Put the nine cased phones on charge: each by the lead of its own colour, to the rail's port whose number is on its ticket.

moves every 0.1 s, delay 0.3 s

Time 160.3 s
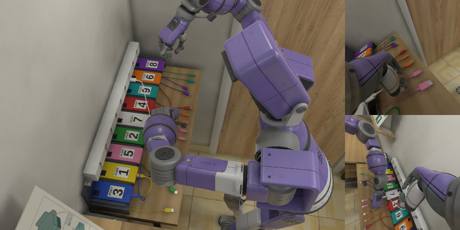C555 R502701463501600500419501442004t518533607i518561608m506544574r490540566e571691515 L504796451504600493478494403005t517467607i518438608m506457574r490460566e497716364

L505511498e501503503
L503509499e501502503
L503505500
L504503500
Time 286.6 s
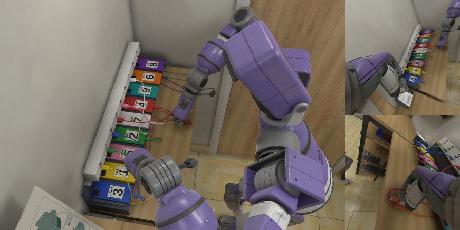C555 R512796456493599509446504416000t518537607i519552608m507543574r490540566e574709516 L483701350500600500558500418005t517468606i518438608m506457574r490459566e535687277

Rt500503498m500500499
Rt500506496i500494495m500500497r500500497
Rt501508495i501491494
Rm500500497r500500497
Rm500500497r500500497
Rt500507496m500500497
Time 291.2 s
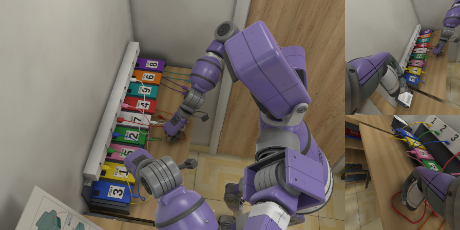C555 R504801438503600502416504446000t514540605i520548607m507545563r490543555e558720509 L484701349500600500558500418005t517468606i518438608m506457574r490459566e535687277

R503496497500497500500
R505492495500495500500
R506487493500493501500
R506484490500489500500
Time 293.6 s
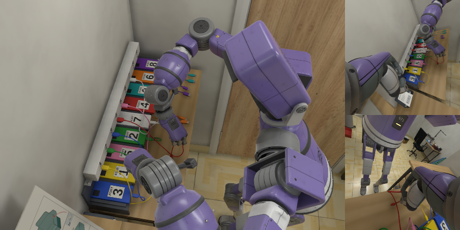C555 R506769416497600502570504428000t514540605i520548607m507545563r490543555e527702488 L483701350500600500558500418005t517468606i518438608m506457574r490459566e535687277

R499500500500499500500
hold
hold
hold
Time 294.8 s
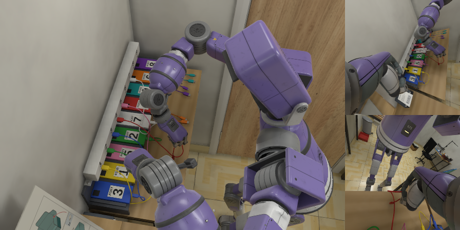C555 R506768415497600502577504436000t514540605i520548607m507545563r490543555e525702485 L483701350500600500558500418005t517468606i518438608m506457574r490459566e535687277

R498499496500499500500
R495498489
R491497482500498500500
R488497478500497500500
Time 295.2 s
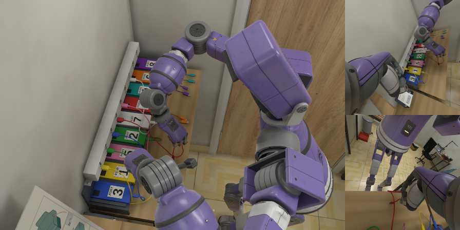C555 R505768415497600502577504436000t514540605i520548607m507545563r490543555e525702485 L484701350500600500558500418005t517468606i518438608m506457574r490459566e535687277

R488497478500497500500
R491498483e490498481
R494500490500499500500
R497504497500498501500
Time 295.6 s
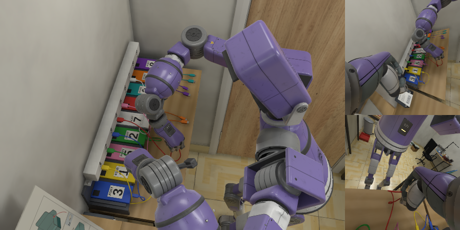C555 R501766407497600502579504439000t514540605i520548607m507545563r490543555e519702476 L483701350500600500558500418005t517468606i518438608m506457574r490459566e535687277

R500509503
R503516509500497500500
R504521513500496500500
R504523515500496500500
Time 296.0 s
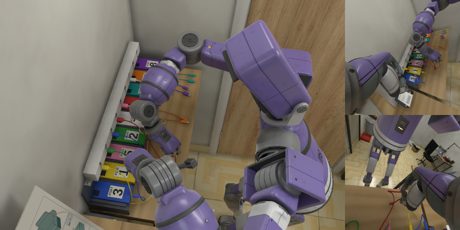C555 R499767403497600502581504441000t514540605i520548607m507545563r490543555e517702473 L484701350500600500558500418005t517468606i518438608m506457574r490459566e535687277

R505522517500496500500e505509509
R505522518500497500500e505507510
R506521518500497500500
R506522519500497500500
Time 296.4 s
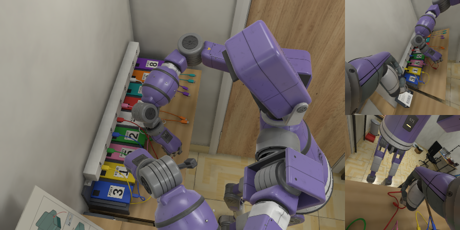C555 R501776409497600502584504446000t514540605i520548607m507545563r490543555e519708476 L483701350500600500558500418005t517468606i518438608m506457574r490459566e535687277

R505521520500497500500
R505521520500497500500
R505520520
R506520520500499500500
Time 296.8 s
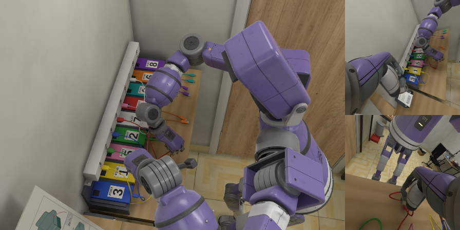C555 R503785416497600502586504449000t514540605i520548607m507545563r490543555e522711480 L484701350500600500558500418005t517468606i518438608m506457574r490459566e535687277

R506520519500498500500e507506507
R505519518e506504506
R504516516501499500500
R503511511
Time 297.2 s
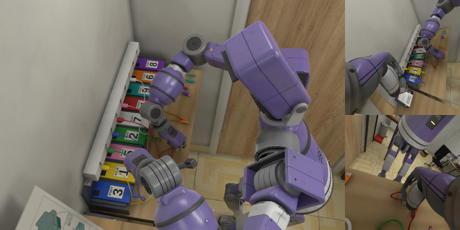C555 R505794425497600501588504452000t514540605i520548607m507545563r490543555e525715484 L483701350500600500558500418005t517468606i518438608m506457574r490459566e535687277

R501505506
hold
R500501500
hold
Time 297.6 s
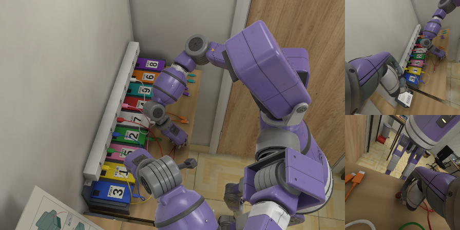C555 R507800432497600502589504454000t514540605i520548607m507545563r490543555e528717487 L484701350500600500558500418005t517468606i518438608m506457574r490459566e535687277

hold
hold
hold
hold
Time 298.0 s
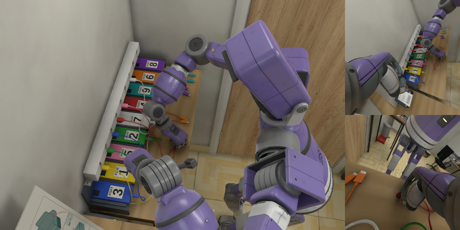C555 R507801432497600502588504454000t514540605i520548607m507545563r490543555e528718487 L483701350500600500558500418005t517468606i518438608m506457574r490459566e535687277

Rt504504498i500499498m500500502r500499503
Rt503498500i499507500m500500504r500499505
Rt503493501i498512501m500498508r500496507
Rt503492502i498512501m499499509r500498507
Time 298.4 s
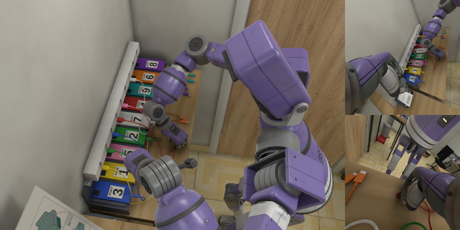C555 R507801432497600502588504454000t514540605i520548607m507545563r490543555e528718486 L483701350500600500558500418005t517468606i518438608m506457574r490459566e535687277

Rt503492502i499509501r500499506
Ri500503500
Rm500500502
Ri500499500m500500501
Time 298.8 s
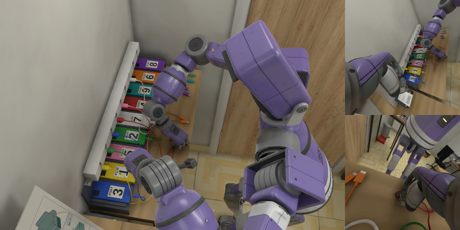C555 R507801432497600502588504454001t517535606i518559607m507543570r490540562e528718486 L483701350500600500558500418005t517468606i518438608m506457574r490459566e535687277

Rt500499500
hold
Rt499500500
Rt499501500
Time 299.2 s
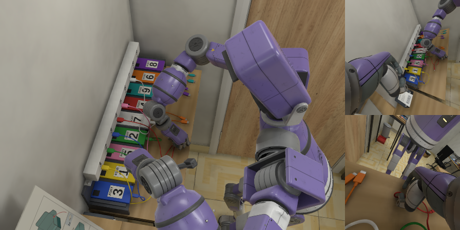C555 R507801432497600502588504454007t519531607i518562608m506543574r490540566e528718486 L483701350500600500558500418005t517468606i518438608m506457574r490459566e535687277

R500499500
R500498500t499501500
R500493500
R500488501500501500500t500501500
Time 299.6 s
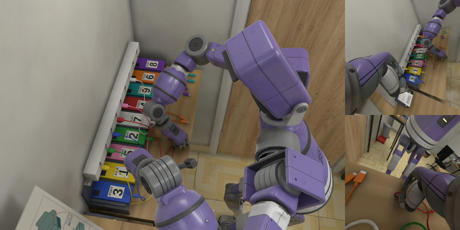C555 R507801432497600502589504454006t518531607i518562608m506543574r490540566e528718486 L483701350500600500558500418005t517468606i518438608m506457574r490459566e535687277

R499485505499507500500
R498484510499513500500
R498484514500518500500
R498486515500521500500e518489521
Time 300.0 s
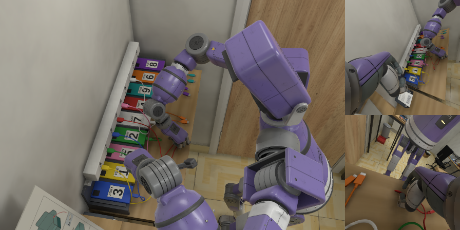C555 R507798432497600502588504453005t517532607i518562608m506543574r490540566e528716487 L483701350500600500558500418005t517468606i518438608m506457574r490459566e535687277

R498490511500517500500
R499495506500509500500
R500498502500504500500
hold
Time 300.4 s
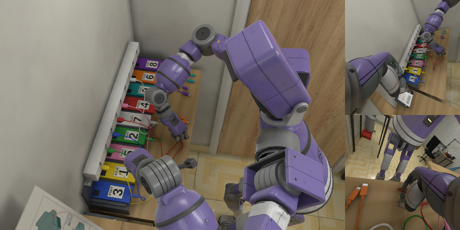C555 R506791437497600502574504432005t517533607i518562608m506543574r490540566e535712496 L483701350500600500558500418005t517468606i518438608m506457574r490459566e535687277

hold
R500498501
R500495502500502500500
R499488505500506500500
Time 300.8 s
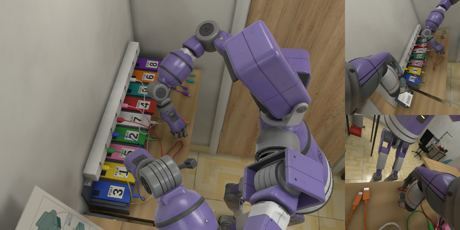C555 R506790439497600503567504426005t517533607i518562608m506543574r490540566e537711498 L483701350500600500558500418005t517468606i518438608m506457574r490459566e535687277

R499479509501510499500
R499470514501516499500
R499464518501521499500e525481519
R499465522501526499500e530481520
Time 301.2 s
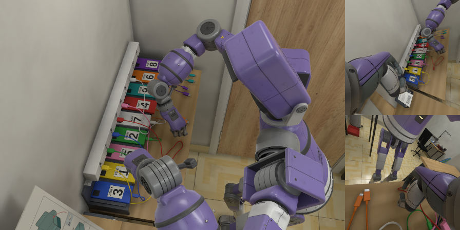C555 R506787440497600503564504423005t517533607i518562608m506543574r490540566e539710500 L483701350500600500558500418005t517468606i518438608m506457574r490459566e535687277

R498472526501530498500e535487520
R498486529500533497500e536494518
R498499530500534498500
R498514529501533498500
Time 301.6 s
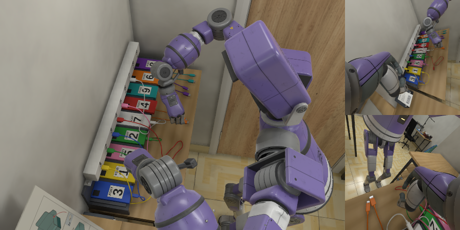C555 R506773448500600505538505408005t517533607i518562608m506543574r490540566e549702507 L483701350500600500558500418005t517468606i518438608m506457574r490459566e535687277

R498525526500530498500
R499535523500526498500
R499540519500521499500
R498539515500516500500e502508500
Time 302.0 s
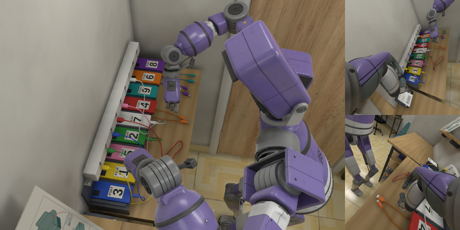C555 R505772460506600504489505401005t517533607i518562608m506543574r490540566e565702514 L484701350500600500558500418005t517468606i518438608m506457574r490459566e535687277

R499535511500512500500
R499525506500507500500
R500518502
R500509500
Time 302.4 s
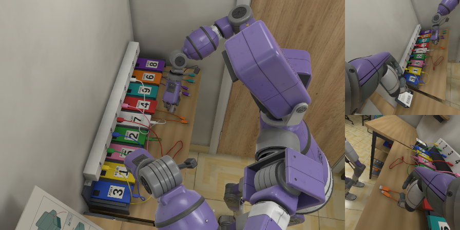C555 R505789469509600501455505411005t517533607i518562608m506543574r490540566e569707515 L484701350500600500558500418005t517468606i518438608m506457574r490459566e535687277

R500504500501500500500
hold
hold
hold
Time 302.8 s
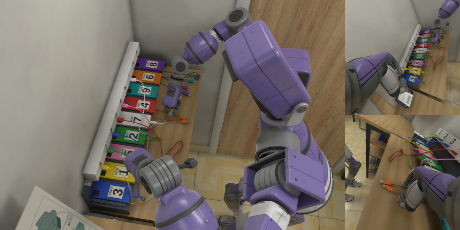C555 R505796470509600500452505413005t517533607i518562608m506543574r490540566e568709515 L483701350500600500558500418005t517468606i518438608m506457574r490459566e535687277

R501501500
R503502499
R506505498500499501500
R509507497
R509508496500499500500
